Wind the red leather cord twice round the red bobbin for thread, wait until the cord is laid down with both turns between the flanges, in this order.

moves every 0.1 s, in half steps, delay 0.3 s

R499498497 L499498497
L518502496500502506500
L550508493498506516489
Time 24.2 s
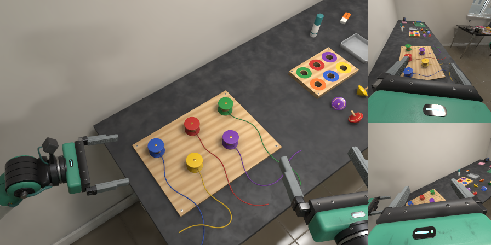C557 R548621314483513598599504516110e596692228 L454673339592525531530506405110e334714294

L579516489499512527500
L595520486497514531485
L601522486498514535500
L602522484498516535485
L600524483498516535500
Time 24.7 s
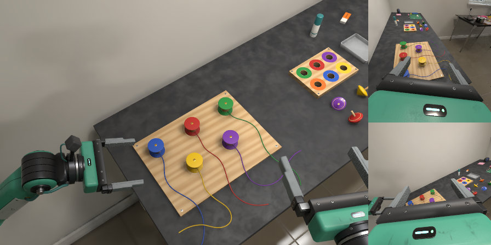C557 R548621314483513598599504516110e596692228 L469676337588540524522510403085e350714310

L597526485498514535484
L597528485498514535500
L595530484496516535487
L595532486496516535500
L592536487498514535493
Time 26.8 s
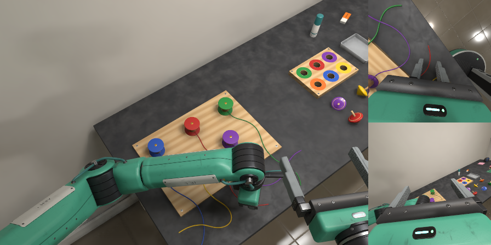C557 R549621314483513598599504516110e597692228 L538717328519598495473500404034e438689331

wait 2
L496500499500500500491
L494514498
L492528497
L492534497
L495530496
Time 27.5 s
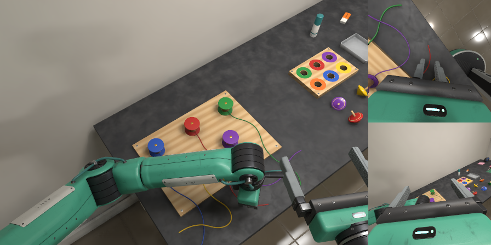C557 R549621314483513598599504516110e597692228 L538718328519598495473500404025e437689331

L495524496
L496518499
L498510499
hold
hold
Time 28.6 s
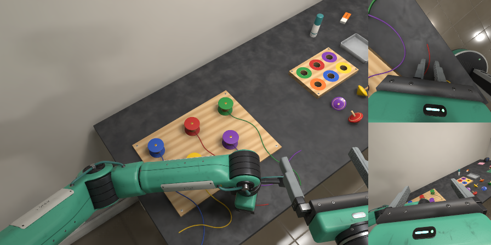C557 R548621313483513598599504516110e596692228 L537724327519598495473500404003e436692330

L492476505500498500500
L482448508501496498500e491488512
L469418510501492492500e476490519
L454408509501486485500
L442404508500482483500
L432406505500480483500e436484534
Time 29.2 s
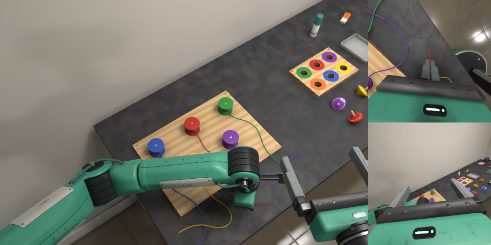C557 R549621314483513598599504516110e597692228 L535718329520598495475500403002e433691332

L424412504502480484500e426474539
L418416502502482482500e420476537
L413424498500482483500e412470536
L411432497500482483500e411474529
L418444497501484485500
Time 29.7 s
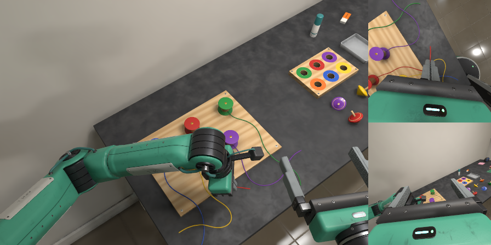C557 R549621314483513598599504516110e596692228 L518694331535594501492505400001e415687341

L429460497500488489500
L456478499498492493500
hold
L496500499
hold
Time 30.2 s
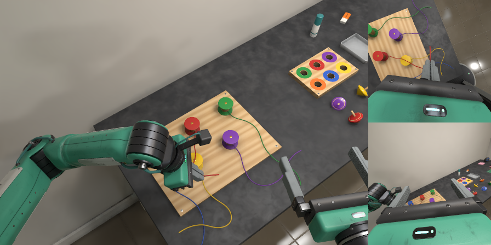C557 R548621314483513598599504516110e596692228 L498680330547588508506505400001e397684345

hold
L461496503501494496500
L424494508503484492500
L397494520502476490500
L390496528502472488500
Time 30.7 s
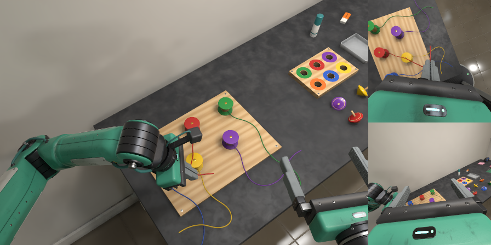C557 R549621314483513598599504516110e596692228 L497680330547588508507505400001e394684345

L392496539504468489500e383516470
L397496547504466489500
L405498557504464489500
L413498564504462489500
L422498567503462491500
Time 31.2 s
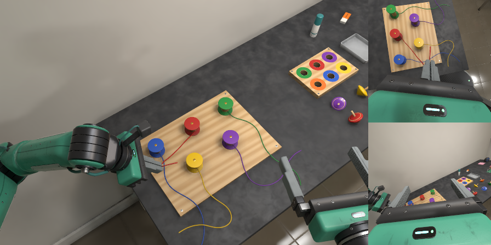C557 R548621314483513598599504516110e596692228 L471679338552582522531506405001e365688339

L429498572505462491500
L439498578505462491500
L446498583504462489500
L454498585504464489500
L461500590506464489500
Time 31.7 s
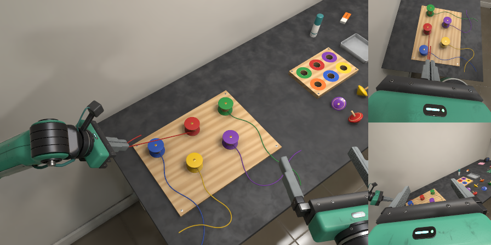C557 R548621314483513598599504516110e596692228 L450679356549576542561504421001e344687329

L469502597508470490500
L478504607509476493500
L491506612508482496500
L508508612508488496500
L536510605508496496500
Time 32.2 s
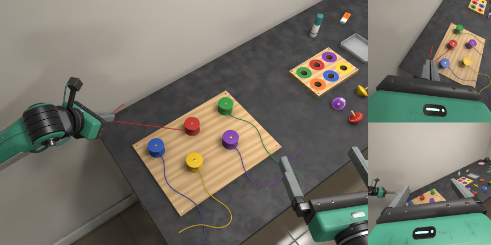C557 R548621314483513598599504516110e596692228 L440679380541570559582500443001e340688326

L559510594508500496500
L579508580508504496500
L591508572508506496500
L597508566508508496500
L598508564508508496500
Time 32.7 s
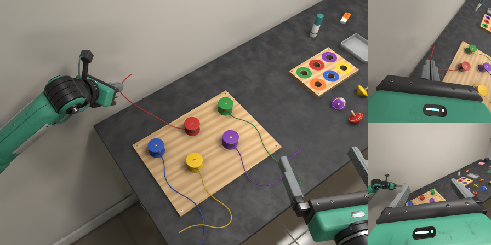C557 R548621314483513598599504516110e596692228 L448682407539565565586500449001e355690334

L599504562508508496500
L601500563508508496500
L601498563507506494500
L601498561507506494500
L603498555508506496500
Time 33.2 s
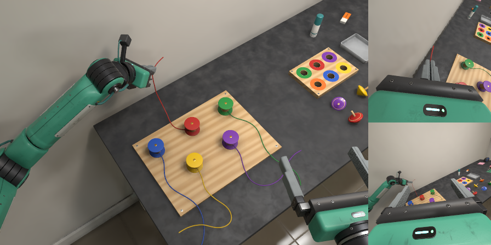C557 R548621314483513598599504516110e596692228 L472684425545560566583500444001e379689342

L607496546508506496500
L613496524506508496500
L617494500503512497500
L615494472503514499500
L610494449503514499500
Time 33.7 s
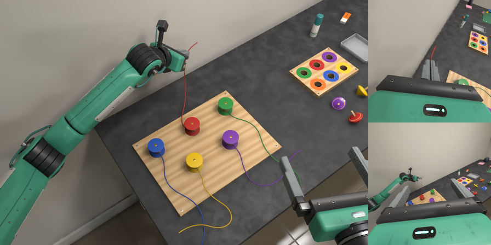C557 R549621314483513598599504516110e597692228 L498685440550555566580500440001e405681346

L602496431503516499500
L593496421500516500500
L581498413500516500500
L572498403500518500500
L558502395497518501500e520526482
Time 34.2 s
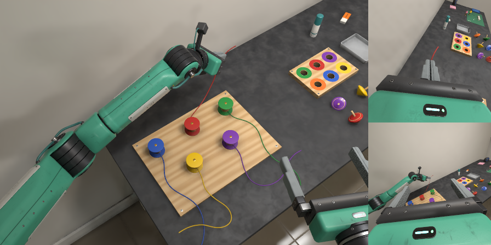C557 R549621314483513598599504516110e596692228 L526684430559554561572500430001e421678343

L544500391497516503500
L531502386497516503500
L518502381497516503500
L503506382497516503500
L490506381496516505500
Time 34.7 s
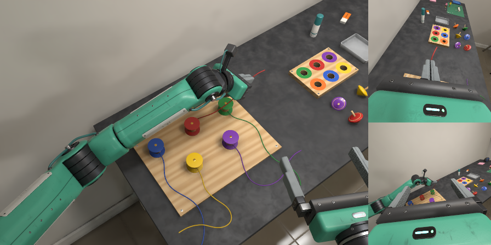C557 R549621314483513598599504516110e596692228 L542685404566555551561500421001e425685339

L474508384496514505500
L460506387496514505500
L445506395495512507500
L433506403495510507500
L421508413495508507500
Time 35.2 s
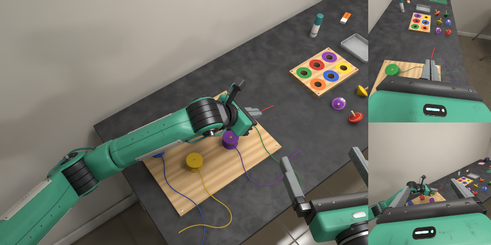C557 R549621314483513598599504516110e597692228 L541687374570559540550500413001e417694336

L414508426495506507500
L413506442495502507500e441522493
L420504458497500508500e447518493
L449504477
hold
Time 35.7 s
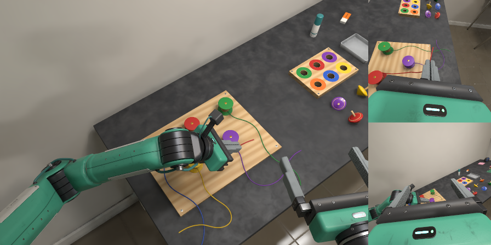C557 R548621314483513598599504516110e596692228 L522689351569564534544500410001e402701335

L496500500
hold
hold
hold
hold
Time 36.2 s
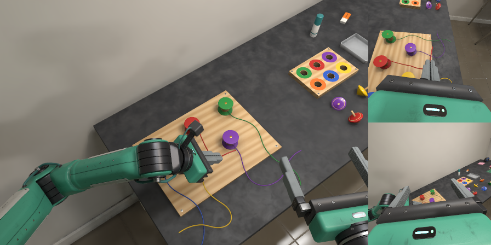C557 R549621314483513598599504516110e596692228 L514690347567566533544500410001e397702334

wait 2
L460500492497498501500
L423502484497496503500
L396502487498492506500
L386504496498488506500
L384506513497484503500
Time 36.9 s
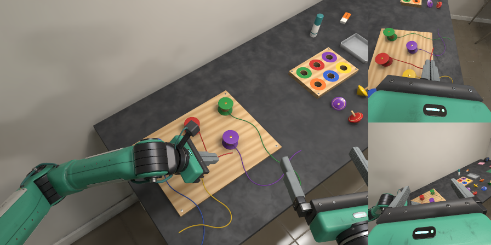C557 R549621314483513598599504516110e597692228 L506690346566567533545500411001e391703334

L386508526497482503500
L390506543499478504500
L396506556499476504500
L405506572497474503500
L416508582496474505500
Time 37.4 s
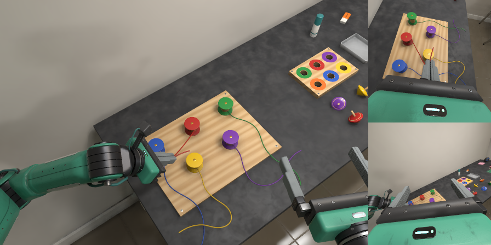C557 R548621314483513598599504516110e596692228 L478692351558570541558500418001e367703330

L429508593496474505500
L444508601496476505500
L461510607496480505500
L474510610499482504500
L493510611499484502500
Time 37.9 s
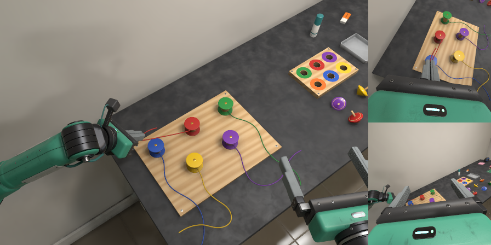C557 R548621314483513598599504516110e596692228 L458694373545574550574499433001e353698327

L509510608499488502500
L530510605502494501500
L546510602505496498500
L562510591506500496500
L577508581508502496500
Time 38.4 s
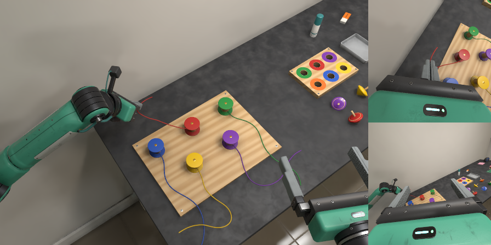C557 R548621314483513598599504516110e597692228 L458697402538576553582500442001e361695333

L590504569508504496500
L599504556508506496500
L607502539506508496500
L613500524506510496500
L616500504506512496500
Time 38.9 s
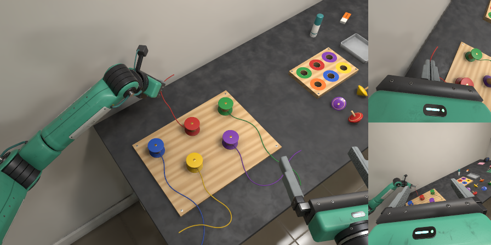C557 R548621314483513598599504516110e597692228 L478700423541572556581500441001e383692341

L616500487505514498500
L613500465503516497500
L607498448503516499500
L595500428503516499500e559508485
L582498415500516500500e547514483
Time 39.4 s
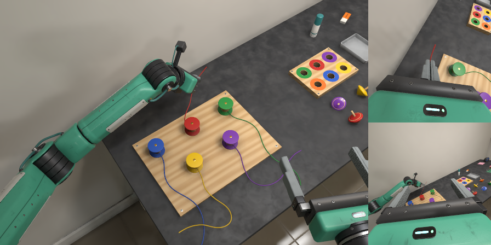C557 R549621314483513598599504516110e597692228 L507701424549569553574500433001e406688343

L564502402497518501500
L545500395497518501500
L524502387497516501500
L506502385497514503500
L485502386496514505500
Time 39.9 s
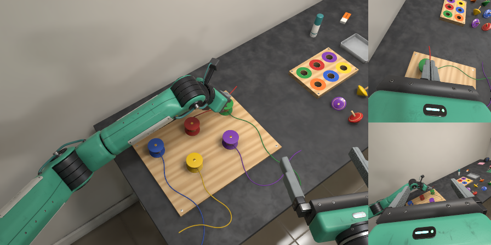C557 R549621314483513598599504516110e597692228 L526702402555570545563500422001e414691339

L464502391495512507500
L443504400495510507500
L425504413496508505500e437532485
L408504432496506505500
L397504449497506503500
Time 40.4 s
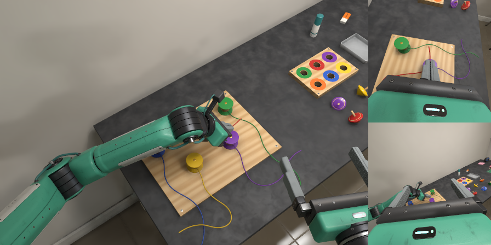C557 R549621314483513598599504516110e597692228 L521703373557573537554501416001e405699336

L393504473498506499500
L394504493501506498500
L400504512502506494500
L406506525503508492500
L415506539503510492500
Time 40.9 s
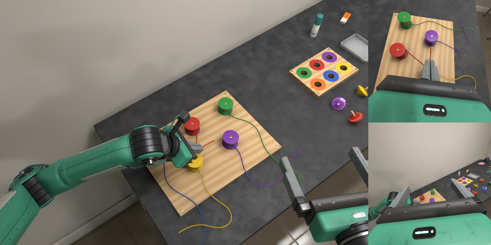C557 R548621314483513598599504517110e596692228 L496704362558574533550500413001e381704332

L426504551503512492500
L440504559503514492500
L449506562502514494500
L462508567501512496500
L472508571501510496500
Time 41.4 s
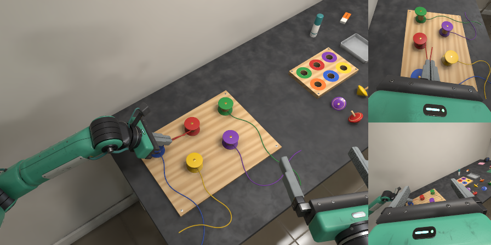C557 R548621314483513598599504516110e596692228 L476706373566569529541500409001e358701327

L481514570
L488524562
L492536544502500501500
L493544525
L495544513
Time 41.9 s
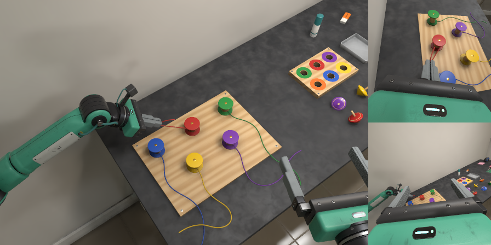C557 R549621314483513598599504516110e597692228 L471710391570567525534499406002e356698328

L498534510
L496520505
L495510502
hold
hold
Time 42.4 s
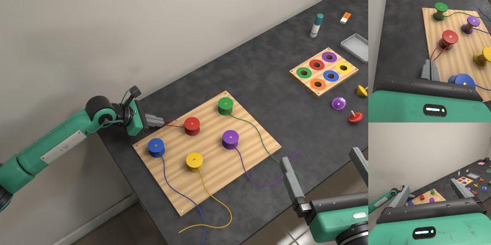C557 R549621313483513598599504516110e597692228 L472719395571566525533499406001e358701327

L491500501500500504515
L491502501501500503514
hold
hold
hold
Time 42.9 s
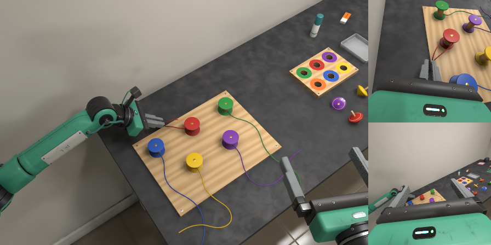C557 R548621314483513598599504516110e596692228 L471719395570567525534500406015e358701327

L498482495
L489458490
L480434480500494500500
L474422467497486501512
L471424462497476501500
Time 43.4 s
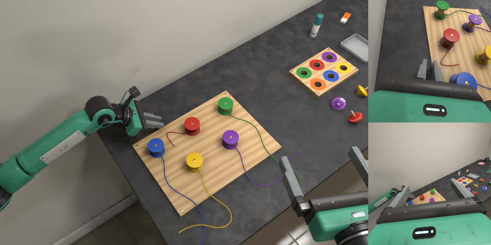C557 R548621314483513598599504516110e596692228 L470716394570567525534500406015e356700328

L473438462499468502525
L477450464499464502500e493502495
L477456464499464504516
L478460462497464503500
L477460459499466502506
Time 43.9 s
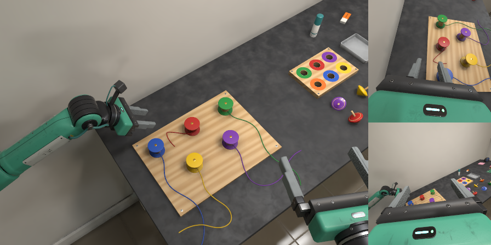C557 R548621314483513598599504516110e596692228 L463699386562568540554500416044e350696327

L478464456499474502500
L479466454499482502500
L485474465499490502500
hold
hold
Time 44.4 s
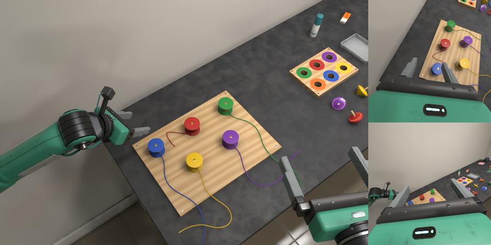C557 R548621314483513598599504516110e597692228 L457690375548570553574500433066e351696327

hold
hold
L499498497
L501498496
L501500496
hold
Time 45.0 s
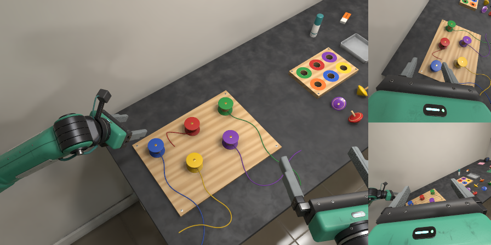C557 R548621314483513598599504516110e597692228 L457688373547570554575500434066e351696328

hold
hold
L499498497
hold
hold
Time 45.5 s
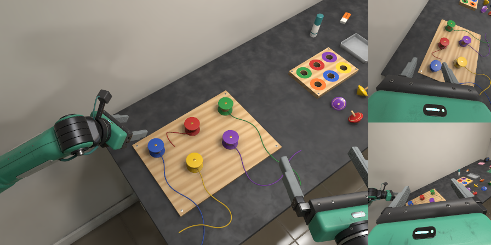C557 R548621314483513598599504516110e597692228 L457689373547570554575500434066e351696328

hold
hold
hold
hold
hold
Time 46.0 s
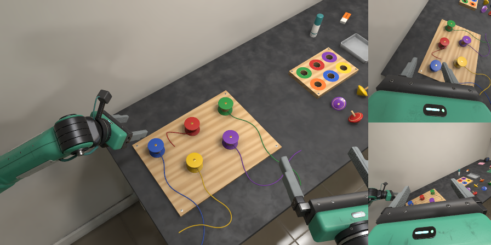C557 R548621314483513598599504516110e597692228 L457688373547570554575500434066e351696328

hold
hold
hold
hold
hold
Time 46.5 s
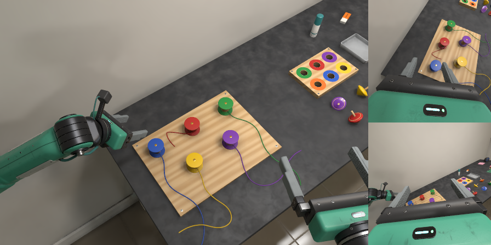C557 R548621314483513598599504516110e597692228 L457688373547570554575500434066e351696328

hold
hold
hold
hold
hold
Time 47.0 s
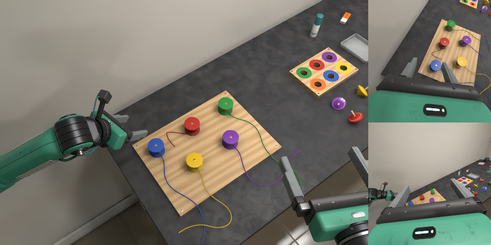C557 R548621314483513598599504516110e597692228 L457688373547570554575500434066e351696328

hold
hold
hold
hold
hold
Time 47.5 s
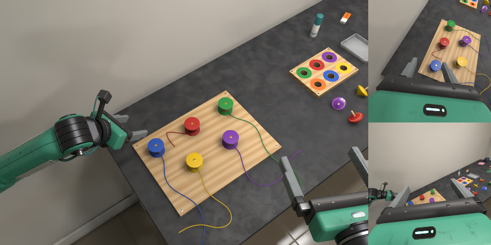C557 R548621314483513598599504516110e597692228 L457688373547570554575500434066e351696328

hold
hold
hold
hold
hold
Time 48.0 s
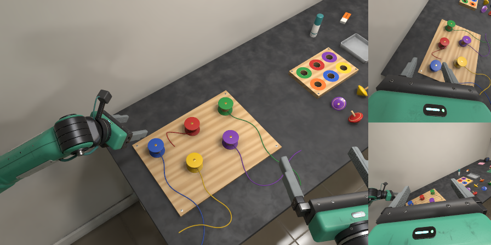C557 R548621314483513598599504516110e597692228 L457688373547570554575500434066e351696328

done
